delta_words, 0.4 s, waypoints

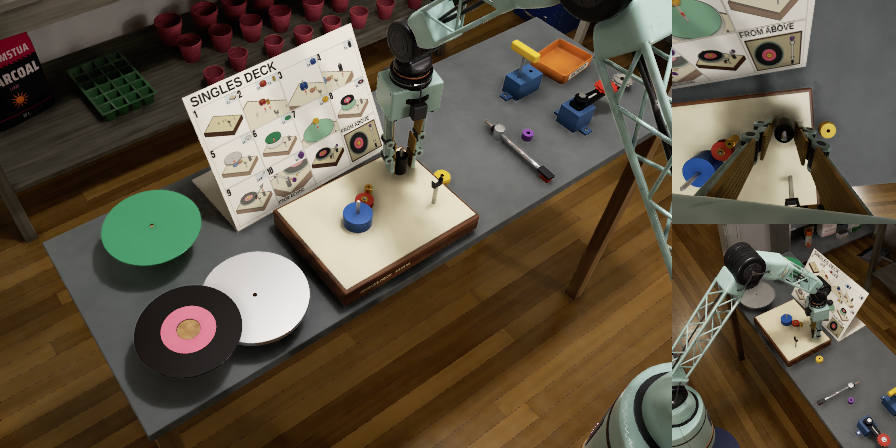R 164 1107 1134, 0 100 0, 93 0 36, 41. Camera 1207, 1 76 64, 100 -1 0

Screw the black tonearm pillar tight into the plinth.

R right 0 ccw 38 close 1
